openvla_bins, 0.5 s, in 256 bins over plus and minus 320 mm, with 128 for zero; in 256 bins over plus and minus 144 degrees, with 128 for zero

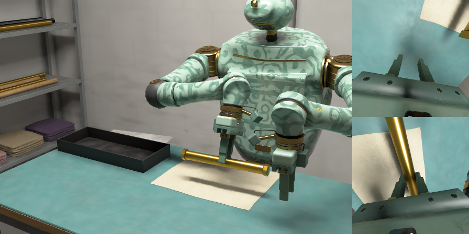R 141 122 1277, -15 99 0, -46 -7 -88, 27. L 275 184 1100, 4 95 31, 48 -29 83, 40. Camera 604, -2 -95 -31

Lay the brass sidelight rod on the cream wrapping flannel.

117 123 143 128 131 129 0 113 124 140 128 131 129 93
